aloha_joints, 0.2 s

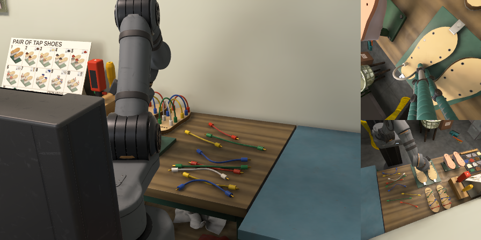R joints -14 -8 35 100 21 64 -108, 503 310 46, -23 46 -86, 97 -1 -26, 14. Torso joints 650. Base. Camera -456 -423 598, 82 42 -39, 44 -90 -6
[-0.236, -0.132, 0.613, 1.751, 0.373, 1.115, -1.880, 0.11, 0.650, 0.000, 0.000, 0.000]

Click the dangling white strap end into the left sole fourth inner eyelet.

[-0.234, -0.132, 0.611, 1.756, 0.374, 1.113, -1.883, 0.23, 0.650, 0.000, 0.000, 0.000]
